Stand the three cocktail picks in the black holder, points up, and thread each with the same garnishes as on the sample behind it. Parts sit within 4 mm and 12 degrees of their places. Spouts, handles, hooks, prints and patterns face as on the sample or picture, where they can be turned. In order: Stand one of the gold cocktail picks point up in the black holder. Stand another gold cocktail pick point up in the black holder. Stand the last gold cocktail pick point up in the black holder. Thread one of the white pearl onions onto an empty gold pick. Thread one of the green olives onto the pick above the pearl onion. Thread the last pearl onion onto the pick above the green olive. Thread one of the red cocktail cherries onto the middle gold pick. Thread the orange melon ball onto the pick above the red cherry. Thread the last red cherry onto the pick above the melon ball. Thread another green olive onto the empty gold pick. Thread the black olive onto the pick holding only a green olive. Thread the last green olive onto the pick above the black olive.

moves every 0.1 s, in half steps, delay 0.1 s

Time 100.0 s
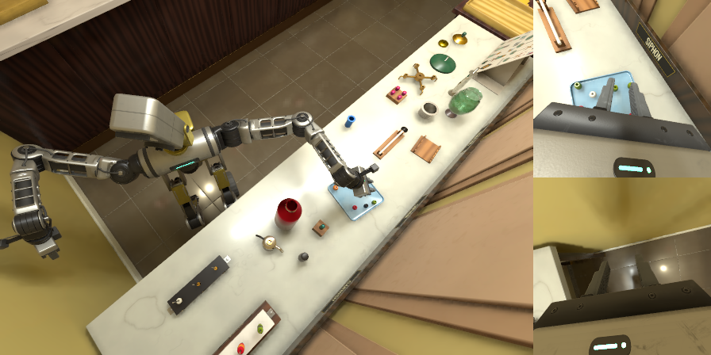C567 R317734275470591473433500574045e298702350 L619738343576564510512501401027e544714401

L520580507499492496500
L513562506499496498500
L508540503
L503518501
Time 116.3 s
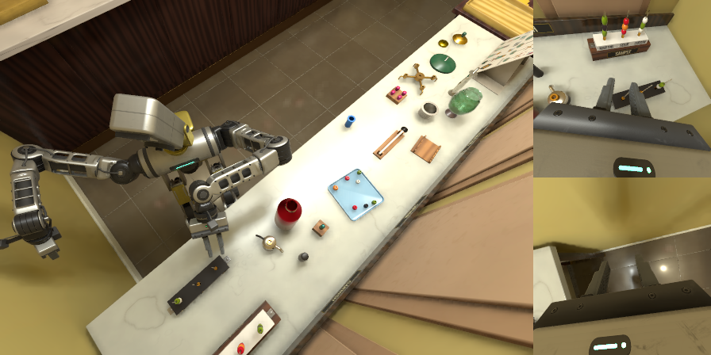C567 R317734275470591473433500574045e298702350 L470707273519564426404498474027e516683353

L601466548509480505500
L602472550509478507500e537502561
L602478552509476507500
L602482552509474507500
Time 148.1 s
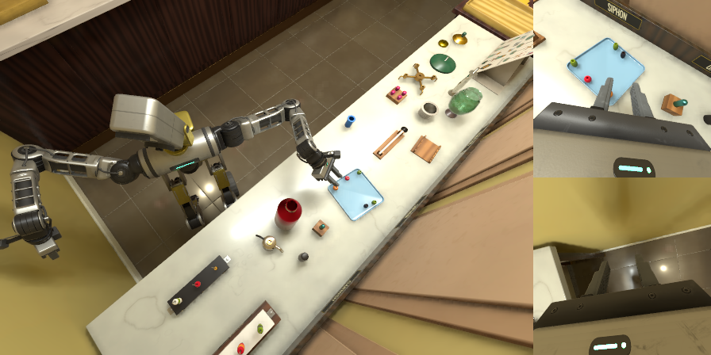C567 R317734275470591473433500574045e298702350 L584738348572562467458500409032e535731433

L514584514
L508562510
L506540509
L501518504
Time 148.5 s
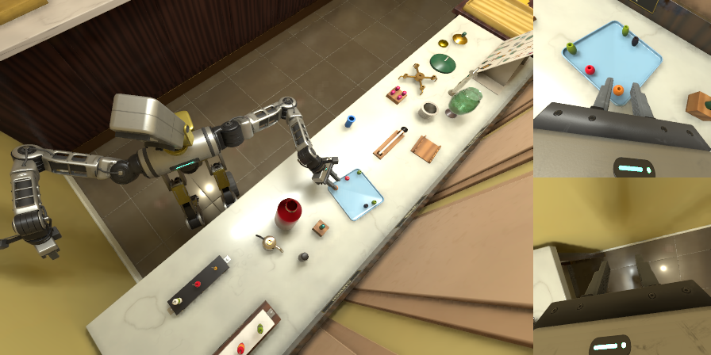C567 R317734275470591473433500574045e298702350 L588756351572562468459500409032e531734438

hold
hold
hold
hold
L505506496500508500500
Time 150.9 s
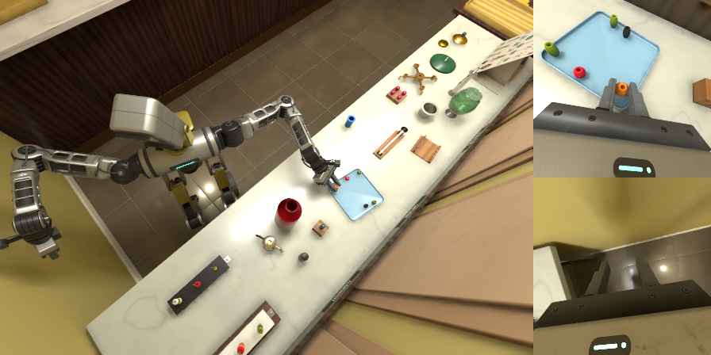C567 R317734275470591473433500574045e298702350 L589759348565561455444500417022e529735440

L462400464
L455400462500502500500
L452402461500504500500
L447406459500506500500
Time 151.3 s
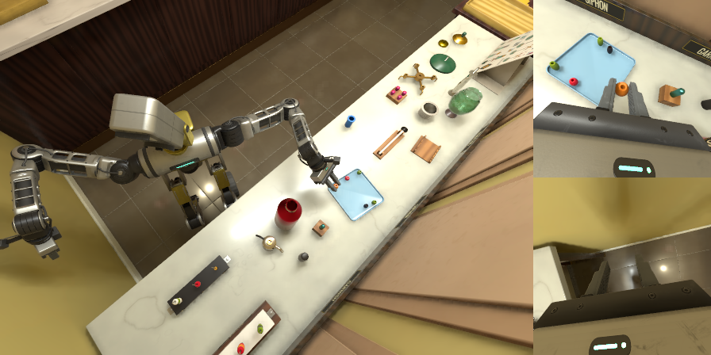C567 R317734275470591473433500574045e298702350 L580736340565562455443500418022e537728430

L440410457501506502500
L432414454501508502500
L429420451500510500500
L422430449500512500500
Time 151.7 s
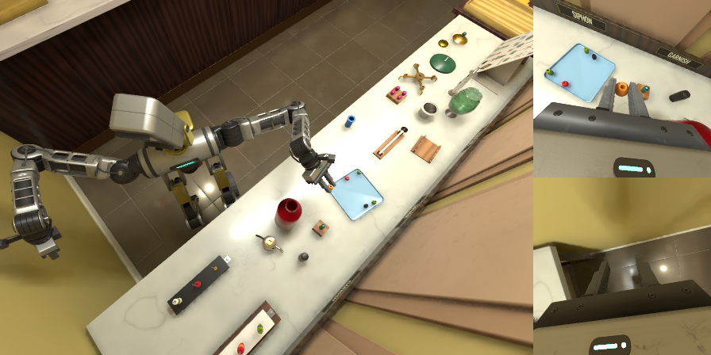C567 R317734275470591473433500574045e298702350 L568719332562562452439500421022e541721421

L417438449501514502500
L410446447501516502500e501440442
L405454445500516500500
L401464445500516500500
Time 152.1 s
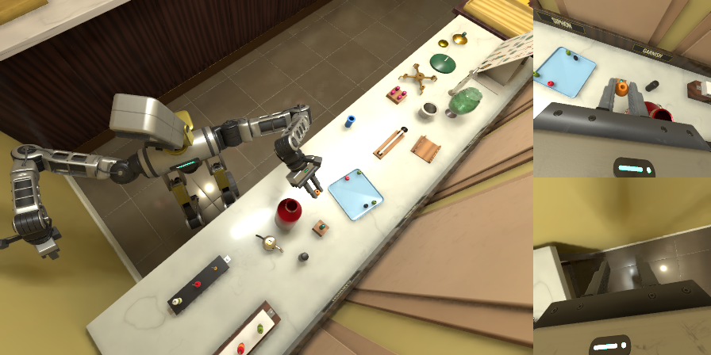C567 R317734275470591473433500574045e298702350 L548704320556563446431500428022e542706404

L398476444501518502500
L397486442501518502500
L397494442500518500500e481454436
L397504442500518500500e477456438
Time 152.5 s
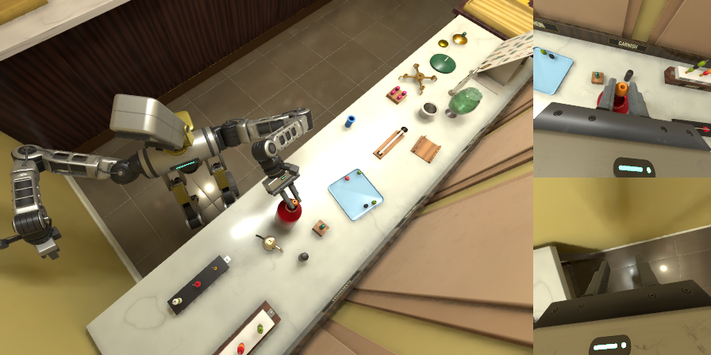C567 R317734275470591473433500574045e298702350 L529699310550563441423500436022e540698394

L395510443498518501500e474462435
L397518442498516501500e470470430
L399522441500516500500e464474426
L401526440500514500500e462476425
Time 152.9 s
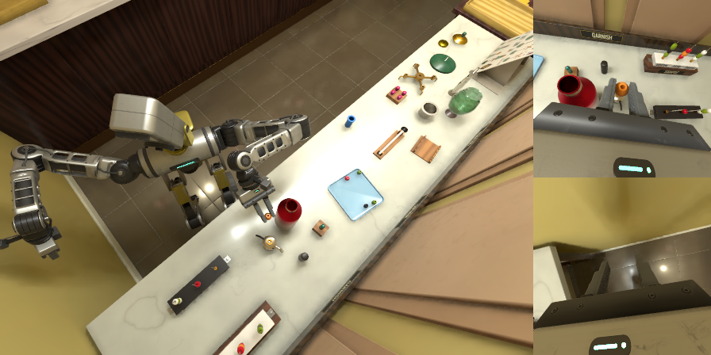C567 R317734275470591473433500574045e298702350 L504702296541563434415500447022e532688375

L401530440497514499500
L404534441497512499500
L405536441498512501500
L407540440498510501500
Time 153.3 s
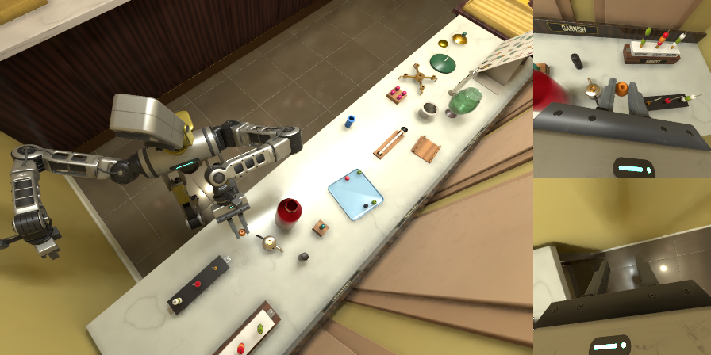C567 R317734275470591473433500574045e298702350 L483709284535562430411500455022e522685359

L411544439500508500500
L412544436499508498500e431502430
L414544435
L417546436498504501500
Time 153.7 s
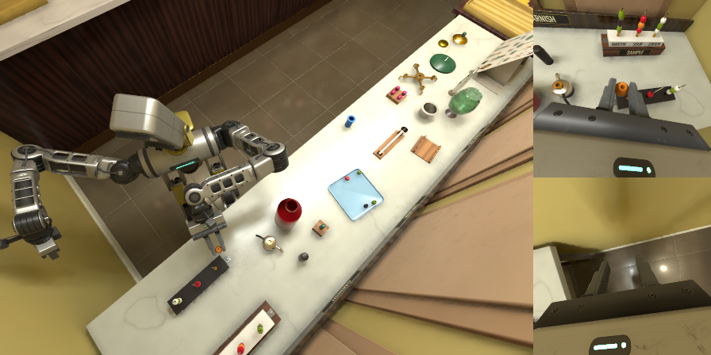C567 R317734275470591473433500574045e298702350 L466717272532562428408500460022e511685347

L422546439
L429544440
L437538445
L454528460
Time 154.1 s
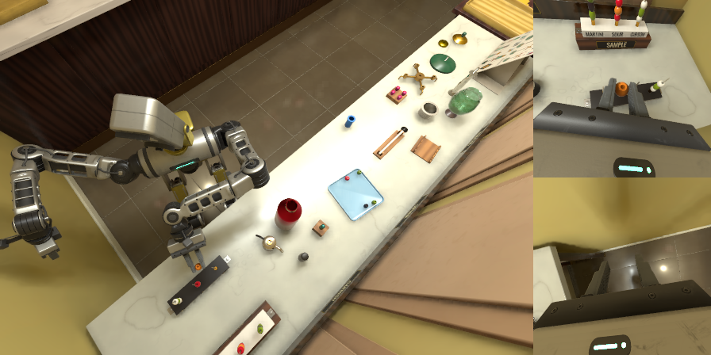C567 R317734275470591473433500574045e298702350 L447727258531562428408500461022e491691332

L473516476
L489506489
hold
hold
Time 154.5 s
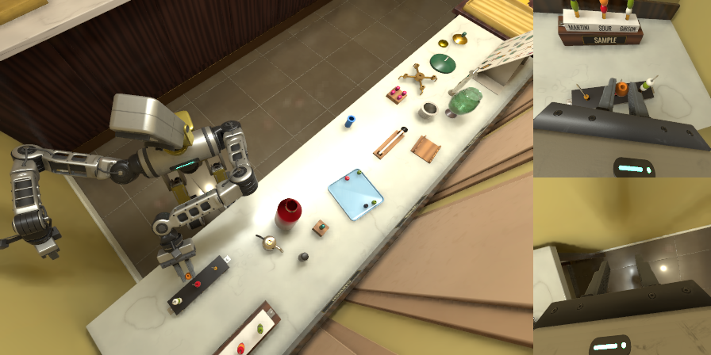C567 R317734275470591473433500574045e298702350 L442731253531561427408500461022e487693330

L500500500
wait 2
L508502482
L516504466
L517506467
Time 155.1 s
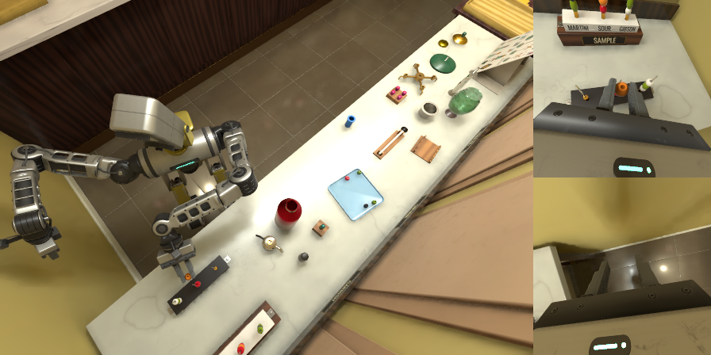C567 R317734275470591473433500574045e298702350 L443731251530561427408500461022e487694329

L511504478
L504506488
L502510493
L501512497
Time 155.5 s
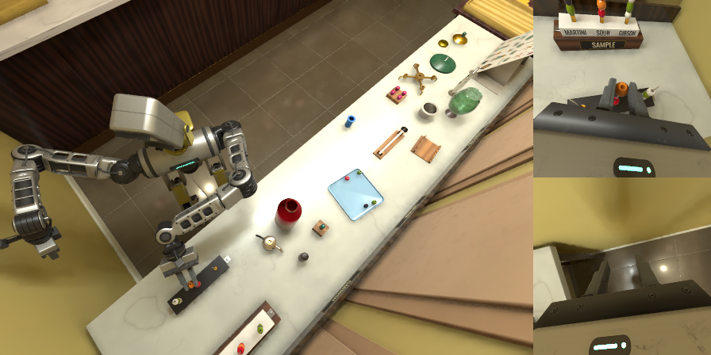C567 R317734275470591473433500574045e298702350 L445732246530561427408500461022e486696329

L500514500
L501524502
L501536502
L500550500
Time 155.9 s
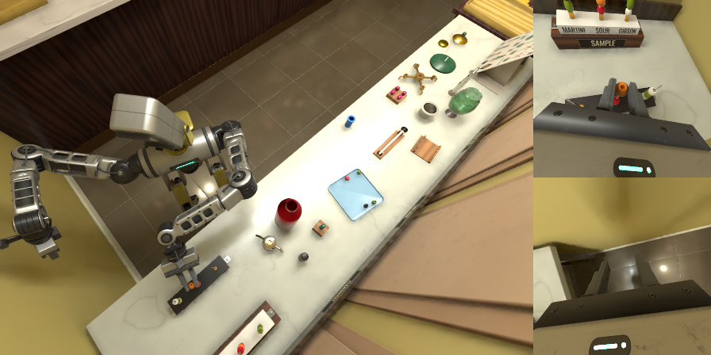C567 R317734275470591472433500574045e298702350 L445735246531561427408500461022e487698328

L500560500
L500562500
L500560500e497520493
L498552501
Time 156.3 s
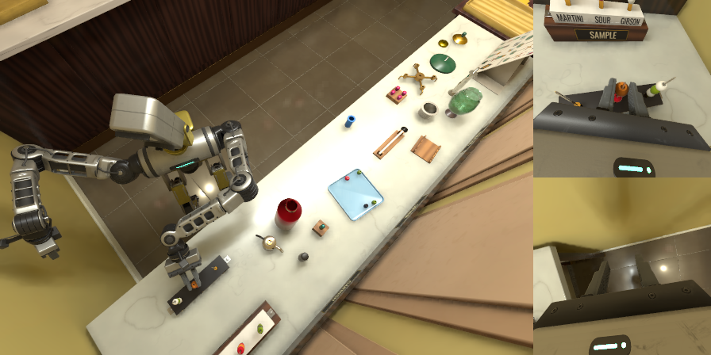C567 R317734275470591472433500574045e298702350 L445744246531560426408500461022e487701327

L498540501
L500526500
L500516500
hold
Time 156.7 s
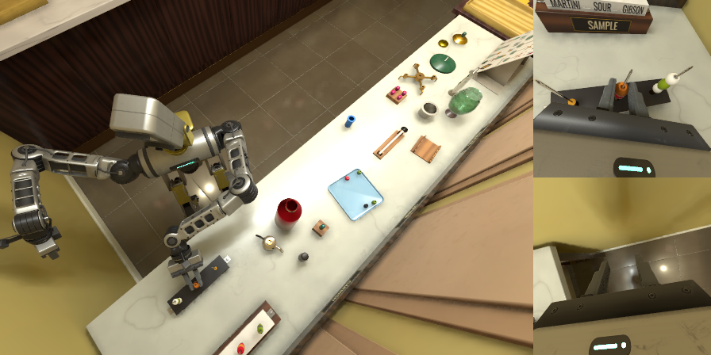C567 R317734275470591472433500574045e298702350 L445751246531560426408500461022e487704326

hold
L500510500
L500506500503500501510
L500506500503500501509
hold
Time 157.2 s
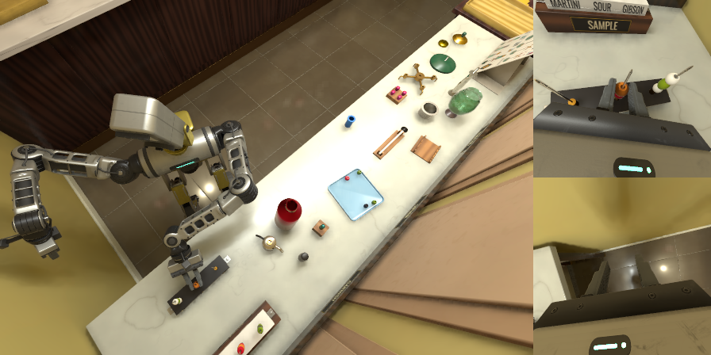C567 R317734275470591473433500574045e298702350 L445751246530561427408500461032e487704326

hold
L499498503
L496496512
L491490527500500500497
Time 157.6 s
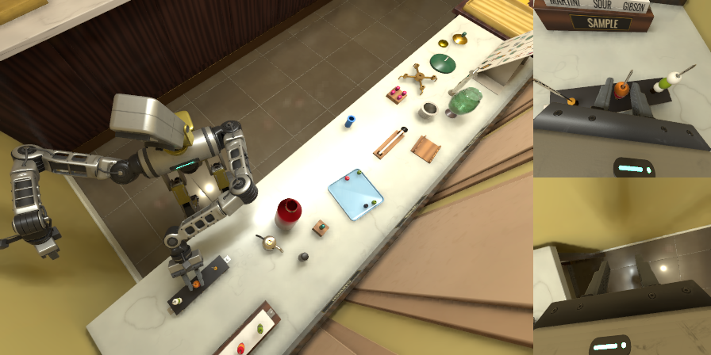C567 R317734275470591473433500574045e298702350 L445751247530561427408500461031e487703326

L495476552
L505460571
L522444582
L537434582
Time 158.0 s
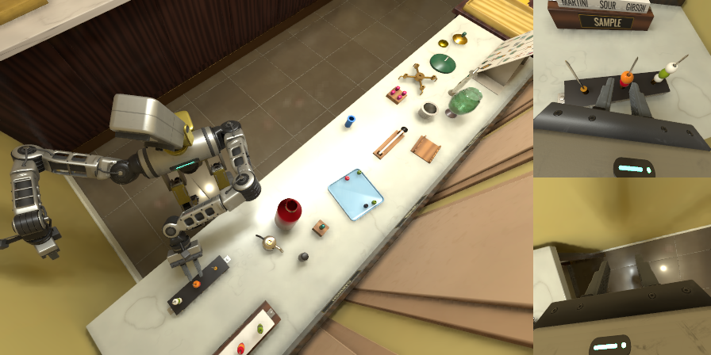C567 R317734275470591473433500574045e298702350 L444745259530561427408499462028e494697330

L549430580
L554430577502498499500
L559434578e560458564
L564436576502496499500
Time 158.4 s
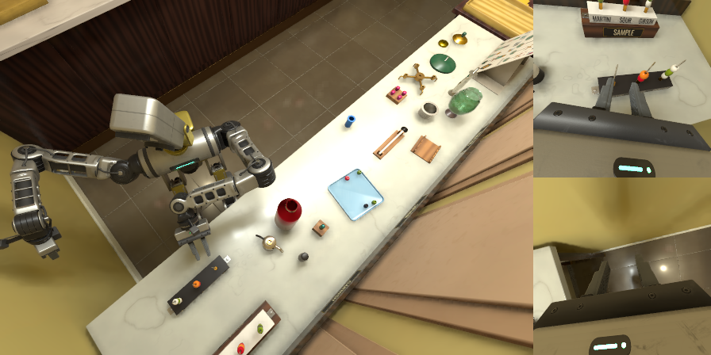C567 R317734275470591473433500574045e298702350 L453732273530561427408500461028e504690338

L570438573
L574442572500496500500
L579446570500496500500
L583448568502496499500
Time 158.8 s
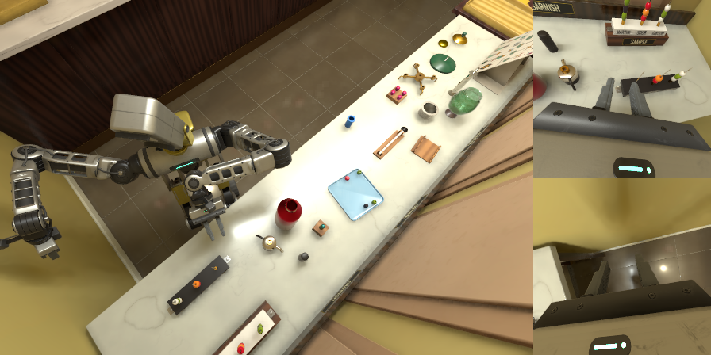C567 R317734275470591473433500574045e298702350 L468719289532561428409500460028e518685354

L589452566502496499500e560508597
L590458565500494500500
L592464564500494500500
L595470561
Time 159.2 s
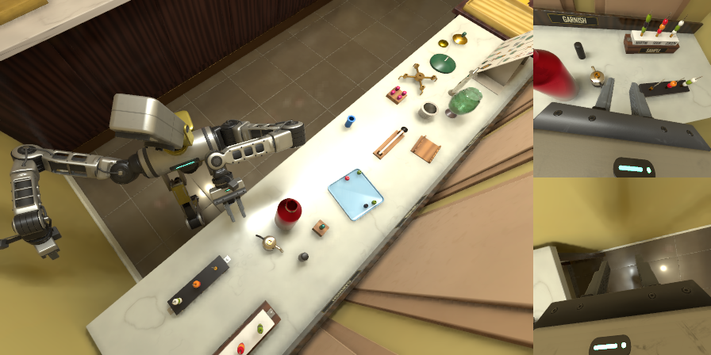C567 R317734275470591473433500574045e298702350 L486709303534561429410500457028e531687374

L599476560502496499500
L601482559500494500500
L600488557500494500500
L602494556
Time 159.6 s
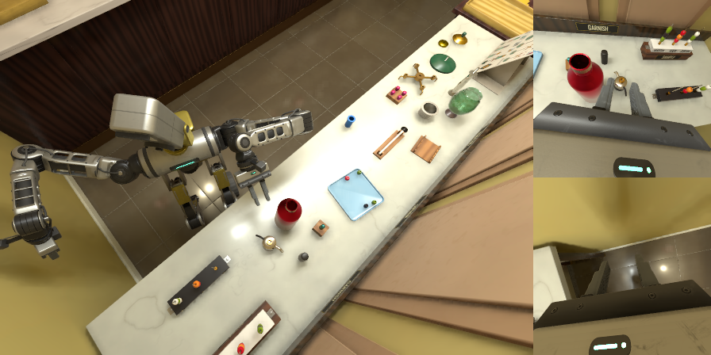C567 R317734275470591473433500574045e298702350 L507703316536561430411500454028e540698394

L604502556502496499500
L605510553500494500500
L604516551
L602522552499496498500
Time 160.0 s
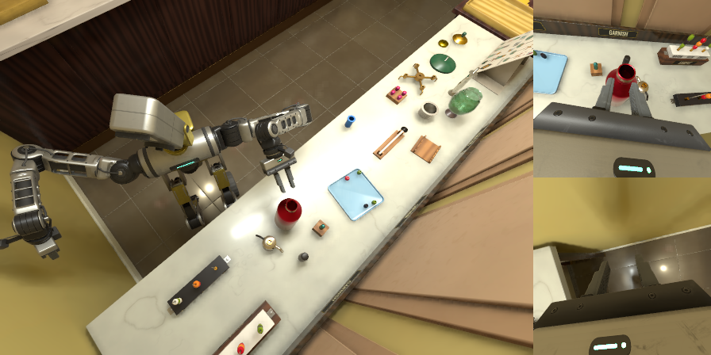C567 R317734275470591473433500574045e298702350 L532704329538562431413499451028e541716417

L600530551
L599538549e473554562
L598544547500498500500e471552552
L596550546e472548543
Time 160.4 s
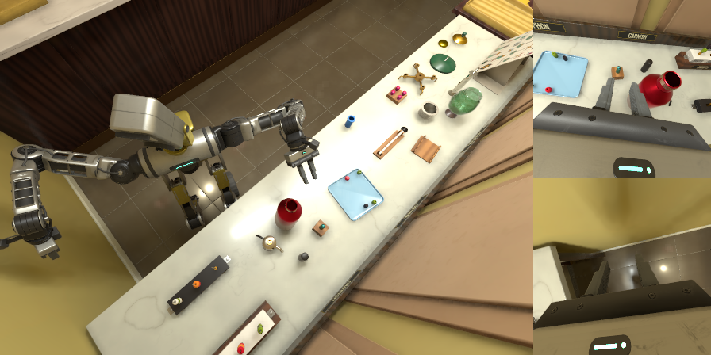C567 R317734275470591473433500574045e298702350 L551710338539561432413500450028e538725428

L591556544
L586562543
L584568544
L582570543
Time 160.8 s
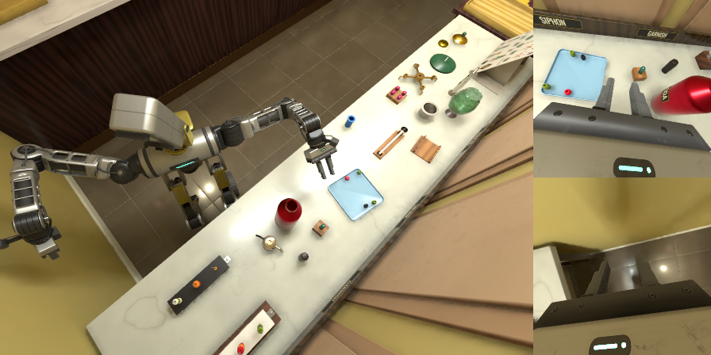C567 R317734275470591473433500574045e298702350 L570722347539561432414500450028e531734437

L578574540e478524521
L576576539e483524516
L570578537e485518512
L563576535e488512509
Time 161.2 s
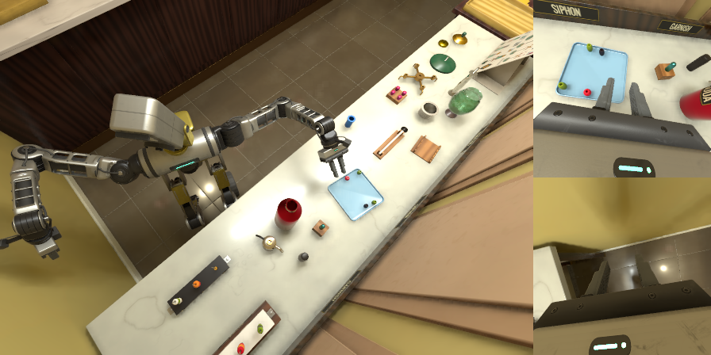C567 R317734275470591473433500574045e298702350 L587737356539562432414500450028e527739442

L557572531e491510506
L550566529e496508501
L537550522e499508498
L525532514
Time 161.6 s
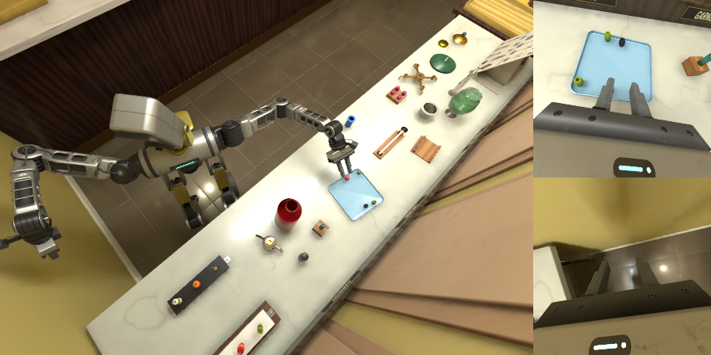C567 R317734275470591473433500574045e298702350 L601755363540562432414500450028e525742443

L513514506
L503504501502498499500
hold
hold
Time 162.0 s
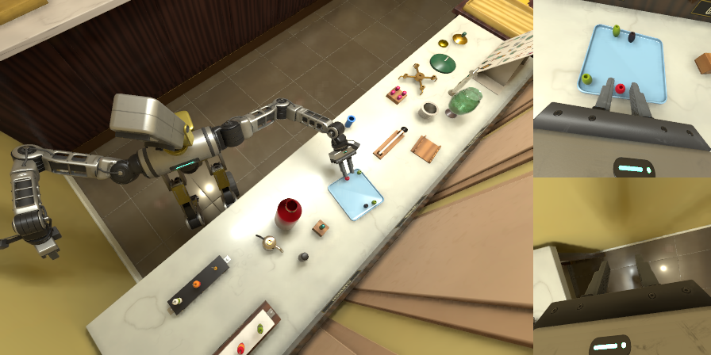C567 R317734275470591473433500574045e298702350 L603757364540562432414500449028e525742443

hold
L502508495
L504518490
L507528486498500501500
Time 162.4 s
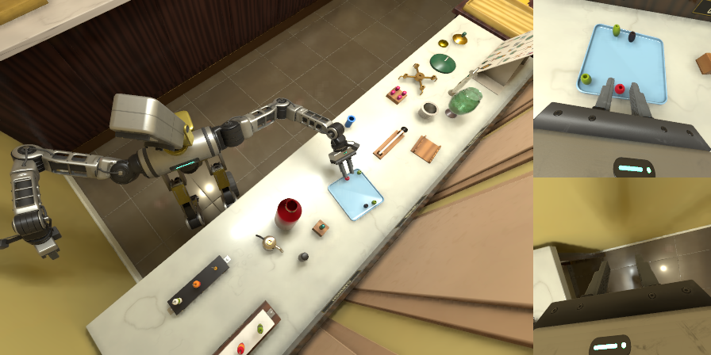C567 R317734275470591473433500574045e298702350 L604759363540562433414500449028e526742443

L506534489
L503530492
L501522497
hold
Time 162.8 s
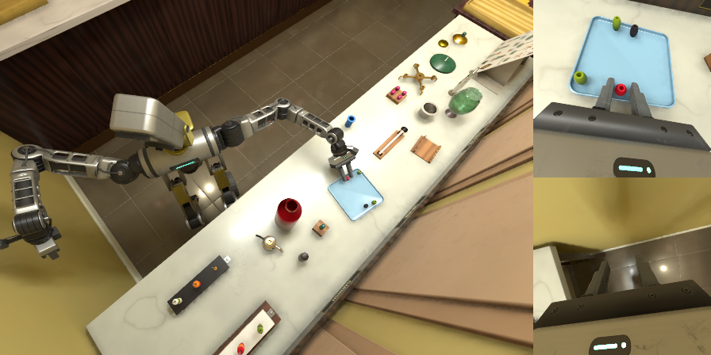C567 R317734275470591473433500574045e298702350 L605765361540561432414500449028e526742442

hold
L500500500
L500500500500500500489
hold
hold
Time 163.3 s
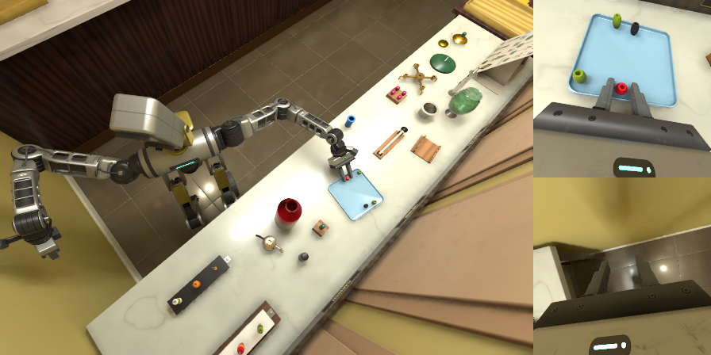C567 R317734275470591473433500574045e298702350 L605766362540561432414500449021e526742443

hold
hold
hold
L495488498
L487474494
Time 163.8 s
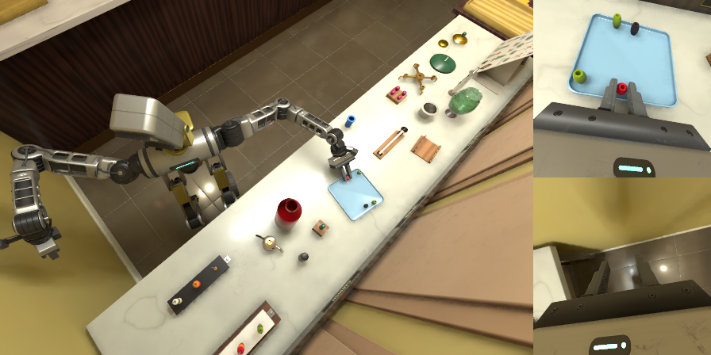C567 R317734275470591473433500574045e298702350 L604765361540561432414500449019e526742443

L468454489e495504504
L448438484
L433426477
L422424473
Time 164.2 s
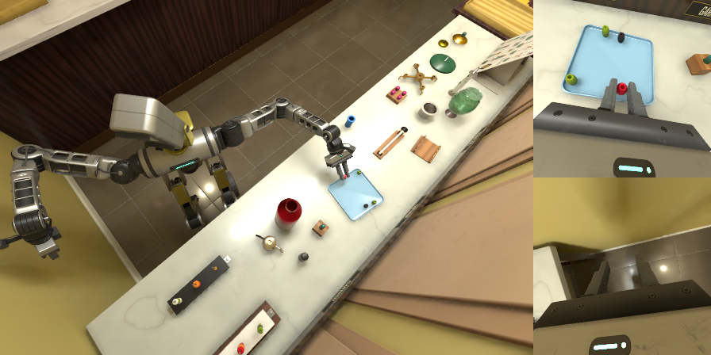C567 R317734275470591473433500574045e298702350 L596754359540561432414500449019e525742444

L417426470e502494499
L417426469e508496493
L418426466e515490488
L418428466500502500500e520484481
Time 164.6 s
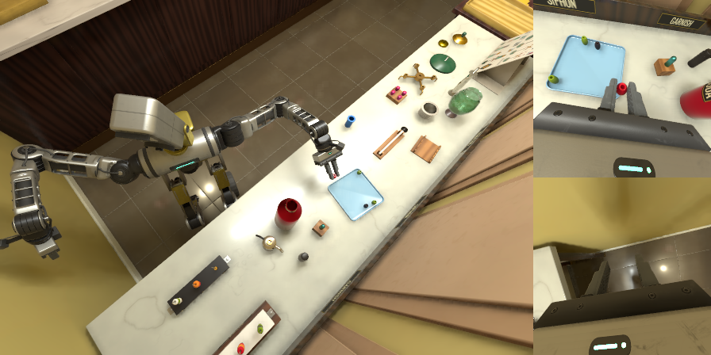C567 R317734275470591473433500574045e298702350 L577736352541561432414500448019e525740444

L414432463
L414434461
L413438459
L412440457
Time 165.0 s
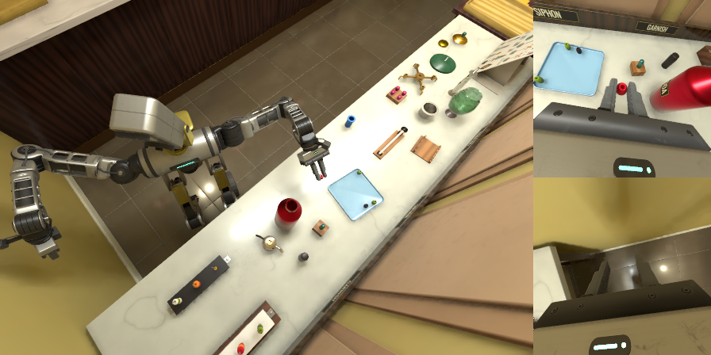C567 R317734275470591473433500574045e298702350 L561724345540561432414500449019e530736440

L409444456
L408448453500502500500
L408452448500504500500
L407458444501504502500
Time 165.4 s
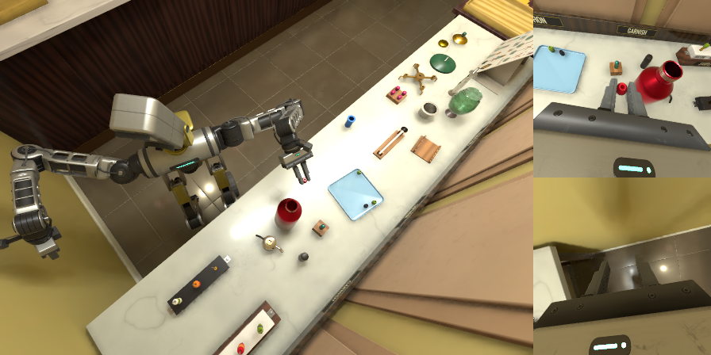C567 R317734275470591473433500574045e298702350 L539711334540561432413500450019e539722424

L406466443501504502500
L405472441500506500500e510424416
L406480436498506501500
L407486434498506501500
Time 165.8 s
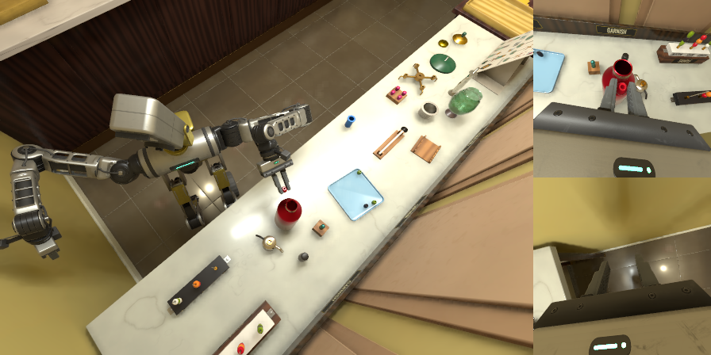C567 R317734275470591472433500574045e298702350 L518704322537561430412500453019e542706405

L407496429500506500500
L409502428500506500500
L410510426500506500500e469446405
L412516425500508500500e461454408
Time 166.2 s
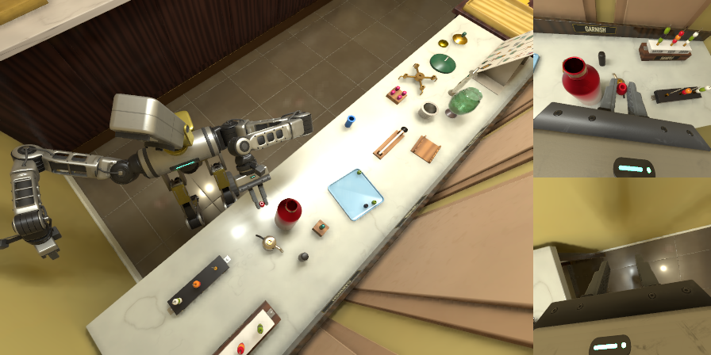C567 R317734275470591473433500574045e298702350 L499705307534562429410500456019e537693384

L412520425e457462407
L414526424498506501500e452472405
L417532426e449482409
L421534426500504500500e444490413
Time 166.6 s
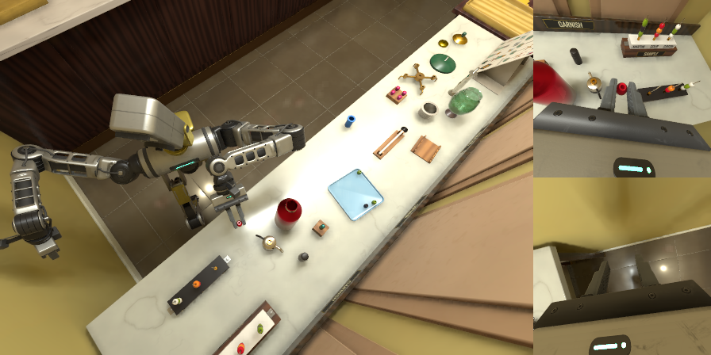C567 R317734275470591473433500574045e298702350 L483709293532561428409500460019e529687369

L420536424500504500500e436496416
L422538423e433500419
L423542425e429506423
L424542427
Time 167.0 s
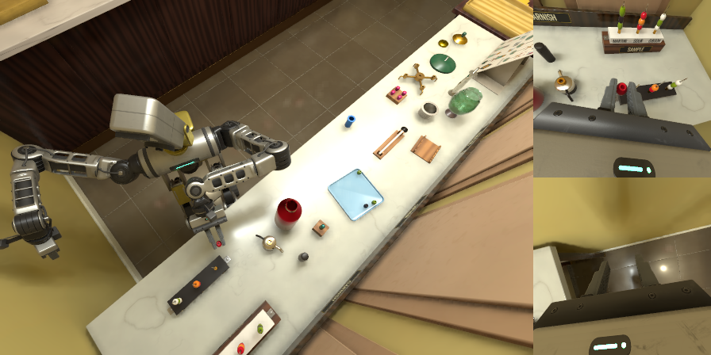C567 R317734275470591473433500574045e298702350 L464718275531561427408500461019e512686346

L426542428
L429540429
L435536433
L442532441
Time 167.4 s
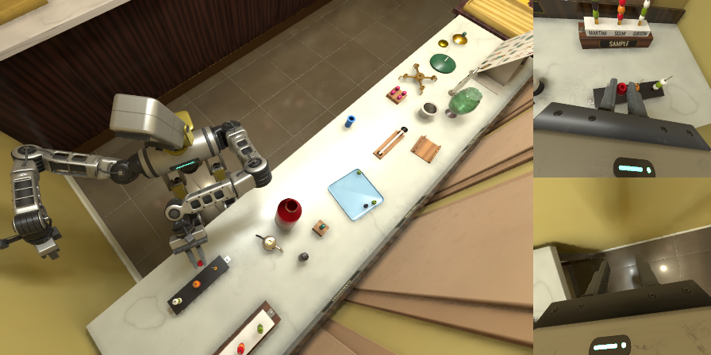C567 R317734275470591473433500574045e298702350 L448727260531561427408500461019e495691334

L459524456
L474516472
L488506485
hold
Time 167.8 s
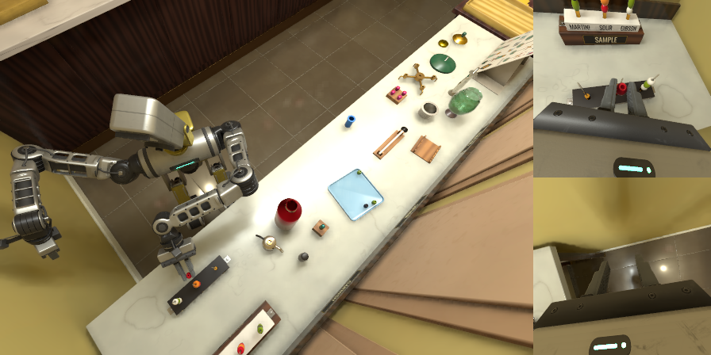C567 R317734275470591473433500574045e298702350 L442731254531561427408500461019e488694330

hold
hold
hold
L507500486
L515502473
